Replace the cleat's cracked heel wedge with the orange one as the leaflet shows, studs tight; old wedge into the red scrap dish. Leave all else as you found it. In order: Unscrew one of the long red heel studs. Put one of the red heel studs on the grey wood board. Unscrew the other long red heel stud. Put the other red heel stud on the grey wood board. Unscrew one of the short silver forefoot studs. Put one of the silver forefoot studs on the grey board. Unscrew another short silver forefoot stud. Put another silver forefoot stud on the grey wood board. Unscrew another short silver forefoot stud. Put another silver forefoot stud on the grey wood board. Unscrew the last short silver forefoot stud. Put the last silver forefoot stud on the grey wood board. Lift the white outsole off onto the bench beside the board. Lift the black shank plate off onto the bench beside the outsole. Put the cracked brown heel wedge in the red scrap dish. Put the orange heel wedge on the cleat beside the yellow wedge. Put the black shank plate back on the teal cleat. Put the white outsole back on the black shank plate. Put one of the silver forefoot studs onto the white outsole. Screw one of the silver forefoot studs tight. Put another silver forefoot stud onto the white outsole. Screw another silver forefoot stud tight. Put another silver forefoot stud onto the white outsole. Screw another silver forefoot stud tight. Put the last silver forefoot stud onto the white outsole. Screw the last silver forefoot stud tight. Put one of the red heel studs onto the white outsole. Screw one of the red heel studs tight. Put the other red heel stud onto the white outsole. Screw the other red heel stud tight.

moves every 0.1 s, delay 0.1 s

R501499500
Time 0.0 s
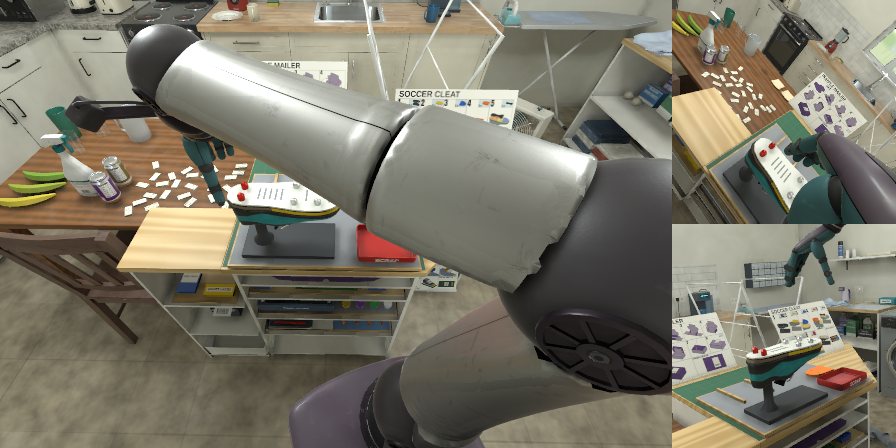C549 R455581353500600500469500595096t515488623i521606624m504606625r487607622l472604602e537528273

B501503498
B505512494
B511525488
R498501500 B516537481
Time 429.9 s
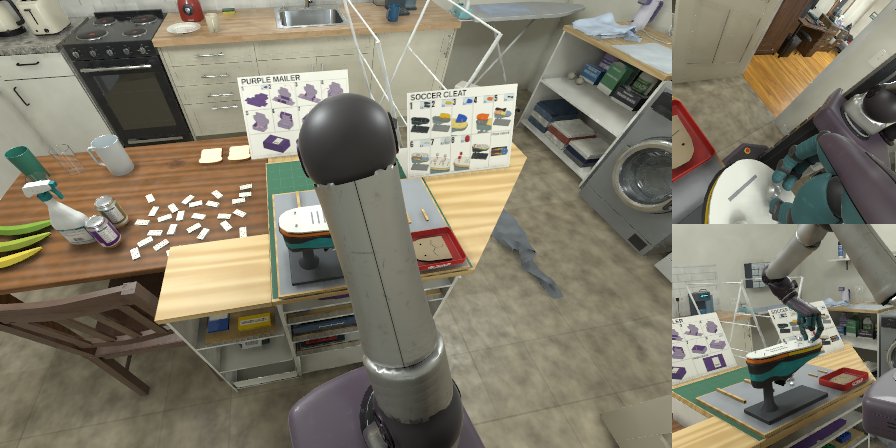C549 R528632378500600500553500415016t513531624i524563625m506562624r490541560l478540555e508545320

R502480509500462500500t501495500l500500503
R502485516500449500500t501499500r500500502
R503492521500441500500t501500500r500500502
R503496524500436500500r500500502l501500501
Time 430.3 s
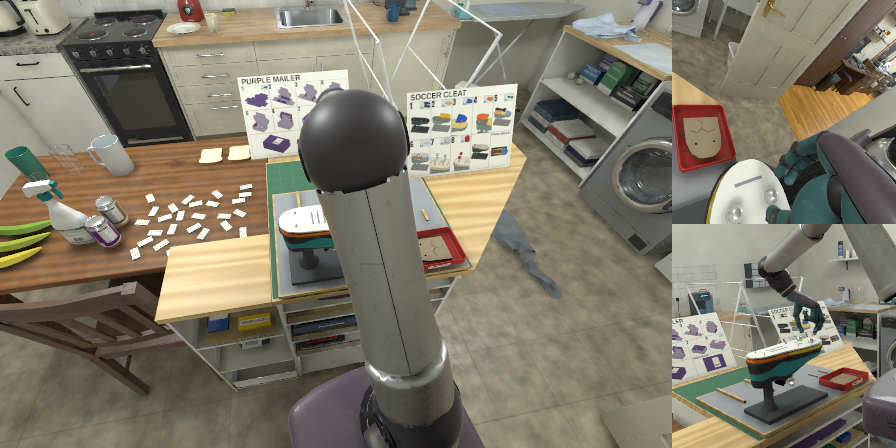C549 R529626381500600500584500445030t514525624i524569625m506569625r490541563l478540558e509541314

R504498525500434500500r500500502l501500501
R504499526500434499500
R503499525501434499500r500499501l500500501
R503499525501434500500l500499501
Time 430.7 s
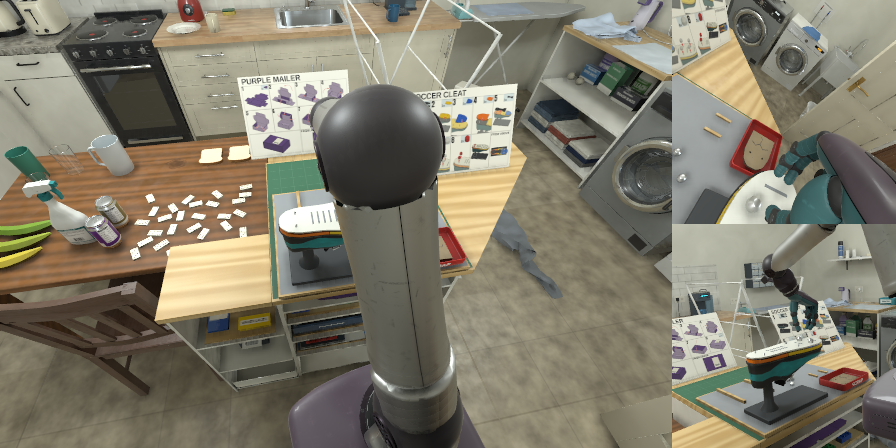C549 R530626390500600499599500515030t515524624i524569625m506569625r490541565l479540559e513536305

R503499525501434500500
R504499523501438500500
R504499522501442500500
R504499520501447500500
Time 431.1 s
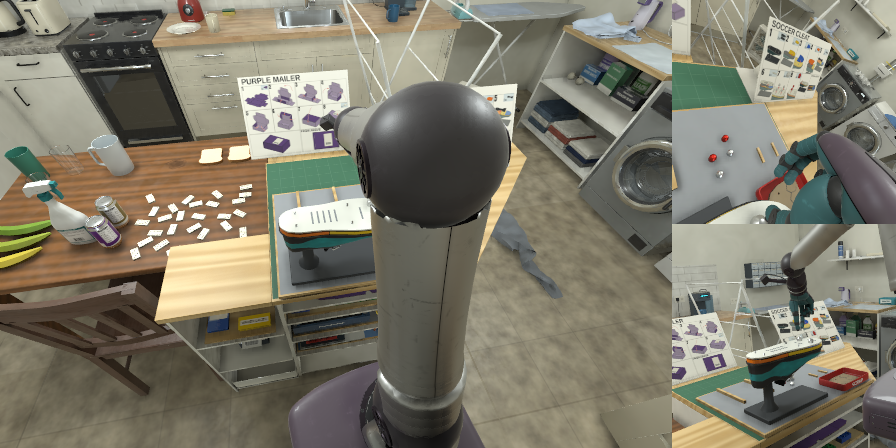C549 R530626398500600498564501577030t515524624i524569625m506569625r490540566l478539560e521532298

R504499518502451501500
R504498518502455501500
R505498518502456501500
R505499518502456501500e550508518
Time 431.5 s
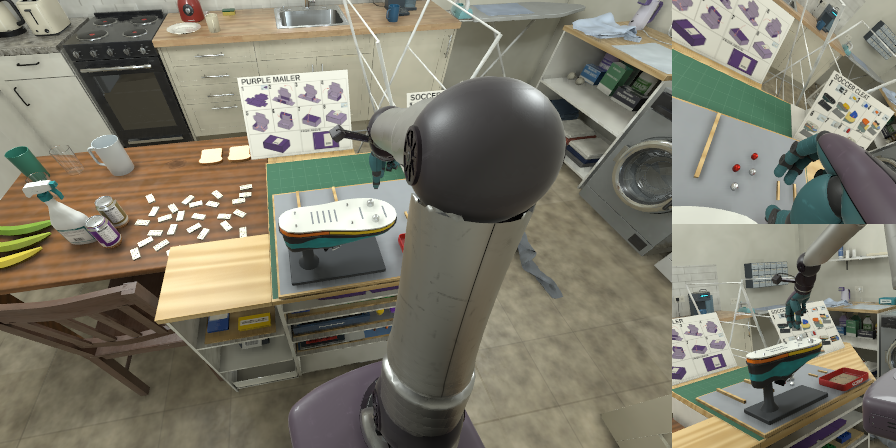C549 R531626404501600498514502599030t515524624i524569625m506569625r490540566l478539560e530532299

R505500518502455501500e557513521
R504502519501452502500
R504504521501445502500
R504511522501440502500
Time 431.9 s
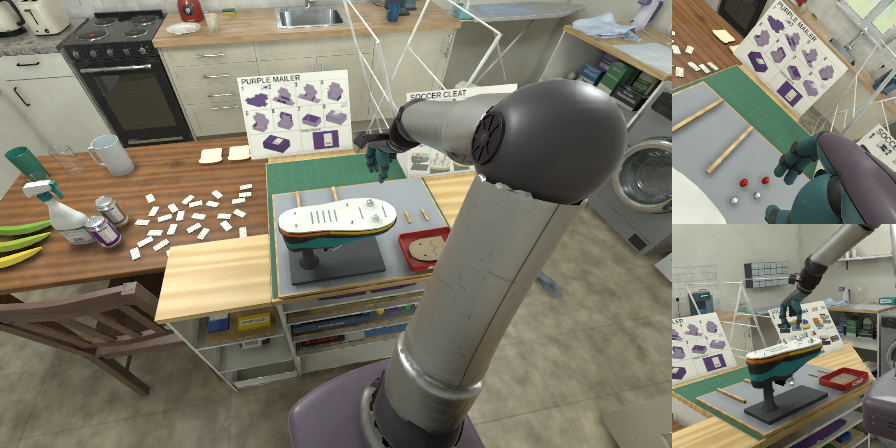C549 R532627411502600498456502590030t515524624i524569625m506569625r490540566l478539560e551537309

R505520522501436503500
R505536517501439503500
R504557511500447503500
R502574505500455502500
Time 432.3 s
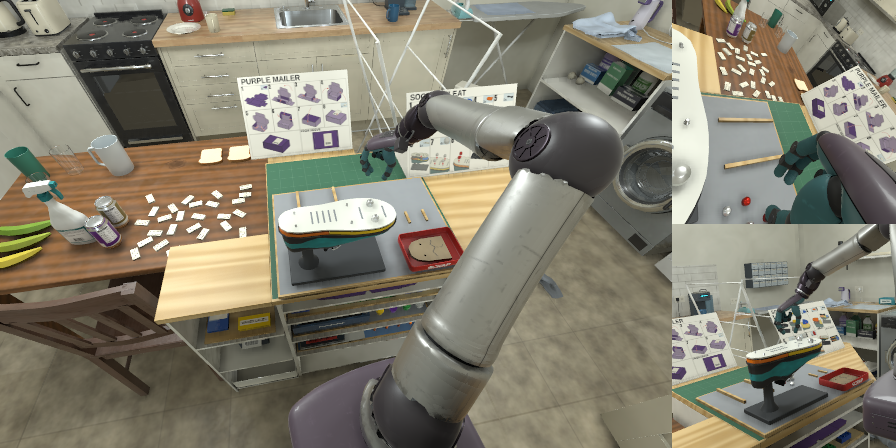C549 R532635417501600500412501548030t515524624i524569625m506569625r490540566l478539560e566550322

R500584501500460501500
R500583499500465500500
R500576498500470500500
R500563498500478500500
